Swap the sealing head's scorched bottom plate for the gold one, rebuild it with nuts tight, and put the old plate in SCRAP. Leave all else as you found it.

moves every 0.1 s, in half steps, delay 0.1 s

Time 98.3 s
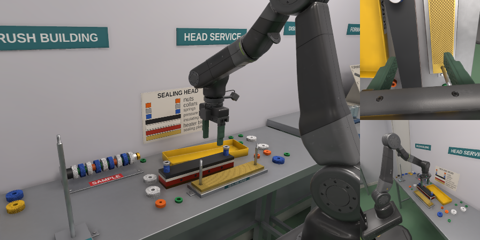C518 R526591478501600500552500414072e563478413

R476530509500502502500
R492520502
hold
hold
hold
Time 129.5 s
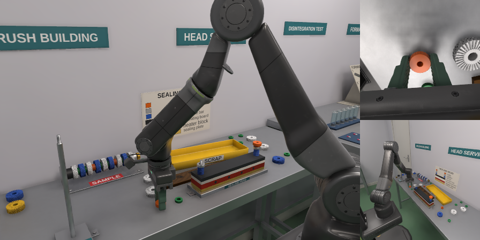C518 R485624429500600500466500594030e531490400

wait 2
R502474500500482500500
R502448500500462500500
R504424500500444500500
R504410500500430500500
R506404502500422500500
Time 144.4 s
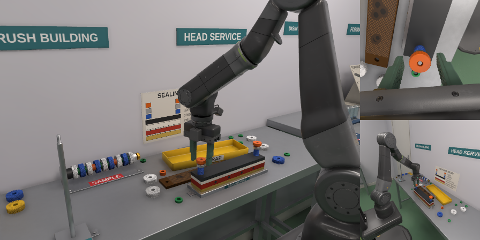C518 R518599452500600500579500439050e562476403

R502478506500508500500
R503456516500516500522
R505456540500522500500
R510472566500528500500
R511492592500532500500
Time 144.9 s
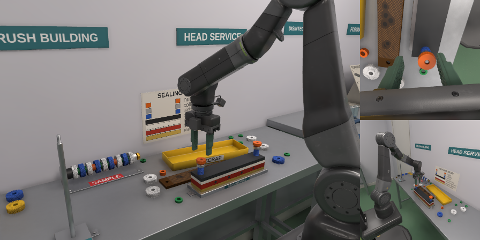C518 R519591461500600500568500426050e564475404

R511510604502532500500
R511538588502524500500
R510558562500516500500
R505560534502508500500
R502550512502502500500
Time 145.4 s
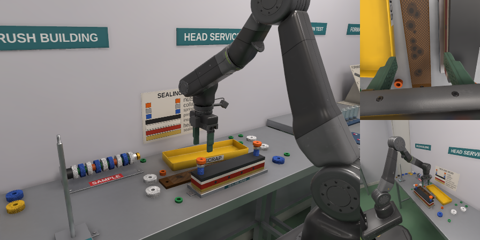C518 R521601482500600500552500414072e556483420

R502528500
hold
hold
hold
R492520492
R484544487
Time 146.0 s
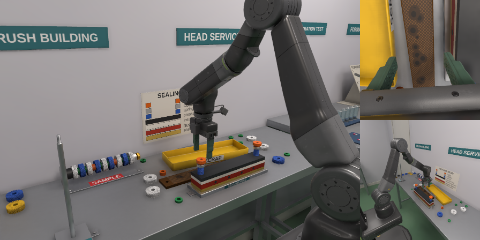C518 R521606482500600500552500414072e553485423

R482560487500502500500
R486566488
R492558492
R498542496
R500524498
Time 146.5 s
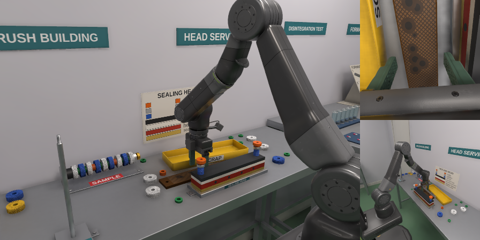C518 R517622479500600500551500414072e545492428

R502512498
R502504500
R502500500
hold
R502498498500500502460
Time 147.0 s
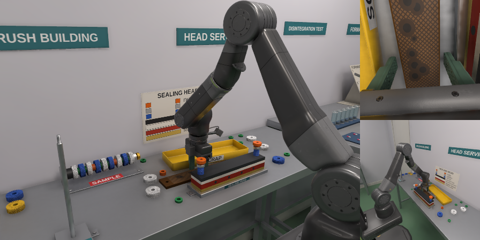C518 R517625479500600500551500414072e544493429

R502498498500500502460
R500498500500500500460
R500498500500500500460
R500498500500500500490
R502498498500500500490
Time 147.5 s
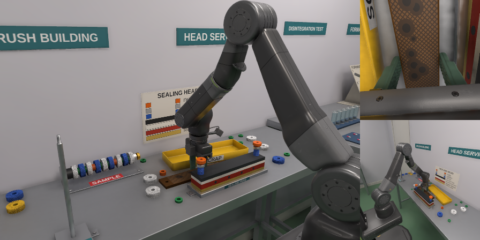C518 R517625479500600500551500414058e544493429

R502498498500500500490
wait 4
R502484500
R502468500
R500450500
R502438500
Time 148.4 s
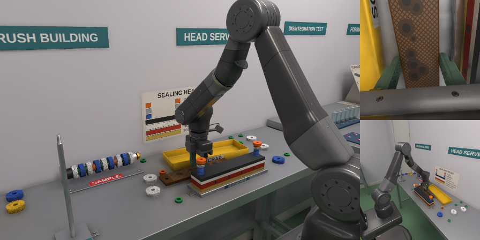C518 R517619479500600500551500414058e547490427

R504438512
R509448528500502500500
R514468552500506500500
R520486571502506500500
R525496585500508500500
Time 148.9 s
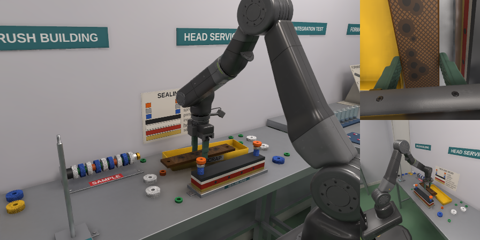C518 R520608490500600500548500413058e552488428

R527496589500508500500
R527496589502508500500
R525496583502508500500
R518496565500506500500
R514496548500504500500
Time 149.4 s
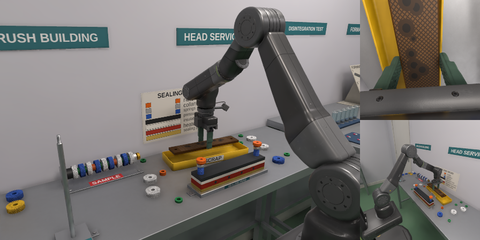C518 R526608513500600499542500409058e553496442

R509496524
hold
hold
hold
hold
R500514498
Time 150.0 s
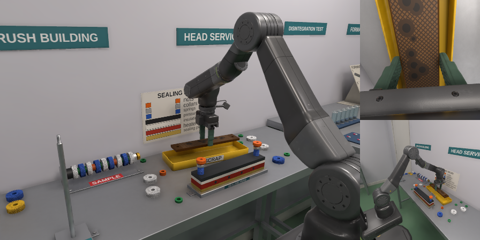C518 R527608517500600500541500409058e553498444

R500534498
R500544498
R502540498
R502534496
R502526498
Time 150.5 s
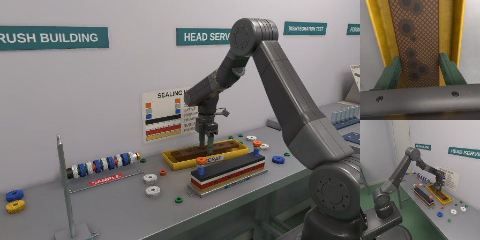C518 R527619516500600500541500409058e551503448

R500518498
R500514498
R500506498
hold
hold
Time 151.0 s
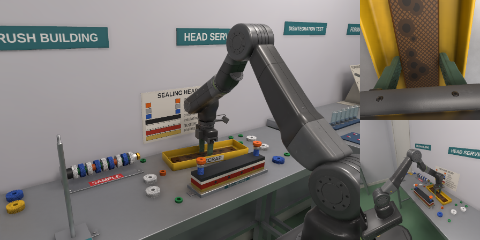C518 R527624516500600500541500409058e550504450

R502500498500500500510
R502500498500500500508
hold
hold
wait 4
R500472500
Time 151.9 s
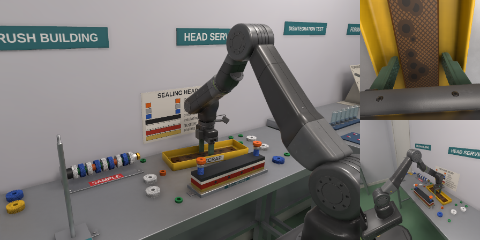C518 R528624516500600500541500409066e550504450

R500444500
R500420498
R502406496
R504396494
R510396488500500500540
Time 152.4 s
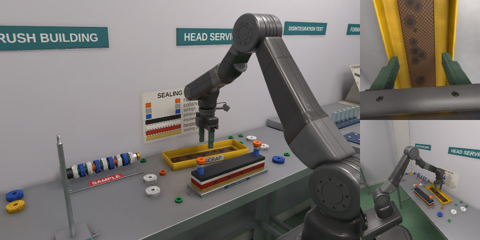C518 R528605516500600500541500409066e555495441

R519404471500500500540
R530414453500500500540
R540426439500500500534
R544440435
R538454443
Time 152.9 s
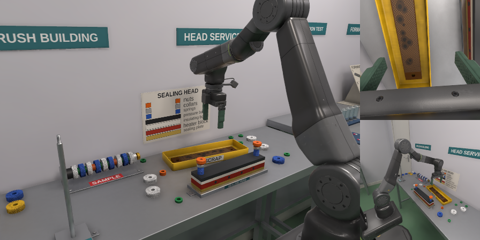C518 R535581505499600501541501409110e566481424

R527468457
R513484478
hold
hold
R502498498
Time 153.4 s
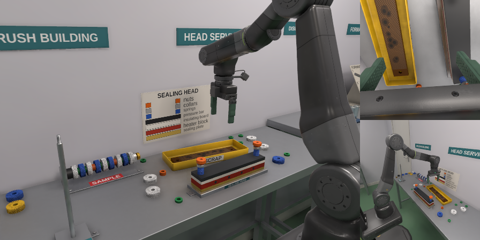C518 R540575497500600500541500409110e569478418

R502498498
R502498498
R502498498
hold
hold
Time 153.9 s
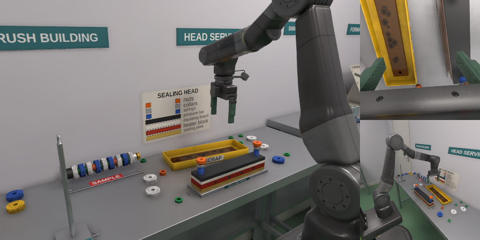C518 R540575497500600500541500409110e570478418

hold
hold
hold
hold
hold
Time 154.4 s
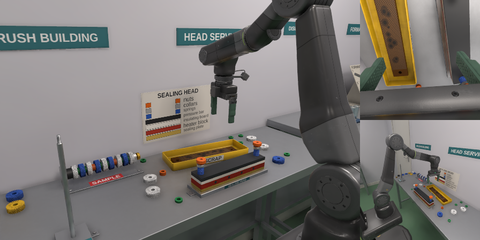C518 R540575497500600500541500409110e570478418

done
